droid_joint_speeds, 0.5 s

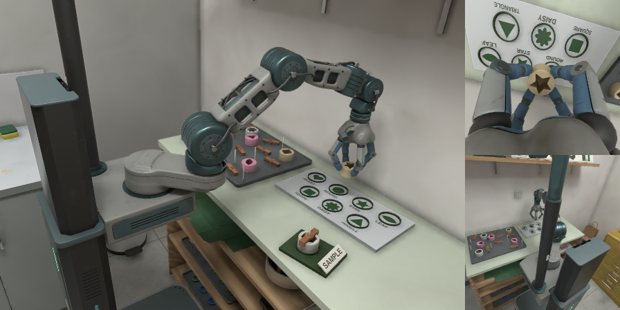R joints 47 -33 43 68 -1 69 -74, 644 -233 134, 0 1 -100, 49 87 0, 49, tips 0 -38 157, 33 0 157, 0 30 157, -34 0 157. Torso joints 590. Base. Camera -273 -868 713, 51 72 -47, 82 -57 3

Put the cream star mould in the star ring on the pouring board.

[-0.09, 0.31, 0.39, -0.45, -0.02, 0.05, -0.16, 0.78, 0.000, 0.000, 0.000, 0.000, 0.000, 0.000, 0.000, 0.000, 0.000, 0.000, 0.000, 0.000, 0.000, 0.000, 0.000, 0.000]
